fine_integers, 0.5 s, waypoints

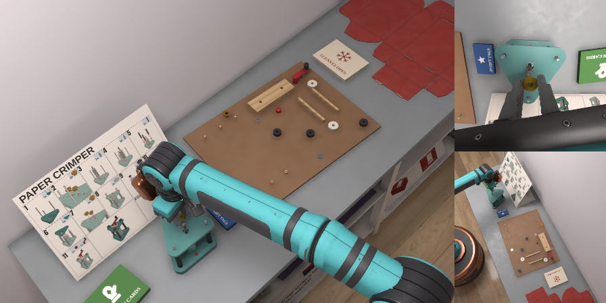R 523 338 203, -1 0 -100, -59 80 0, 22. Camera -152 376 1403, 55 -14 -82, -34 -94 -7
52263,33821,20283,9806,-29788,-24,2217

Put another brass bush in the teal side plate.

52160,33682,18791,9807,-29804,-30,1943
